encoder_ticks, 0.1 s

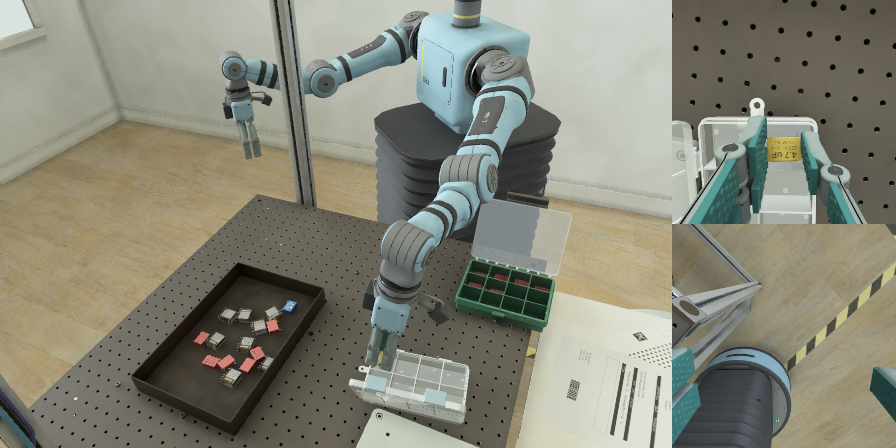R joints 70 0 45 0 -115 0, 553 -212 891, 0 0 -100, 0 -100 0, 120. L joints 65 43 31 25 -96 -72, 470 548 849, 16 -6 -99, -60 -80 -5, 25. Torso joints 253. Camera 669 1039 1519, -22 -77 -60, -95 32 -7
2841,2049,2563,2048,739,2047,120,2784,2536,2404,2336,954,1226,25,253

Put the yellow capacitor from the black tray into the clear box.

2841,2049,2563,2048,739,2047,120,2785,2536,2400,2335,956,1228,40,253
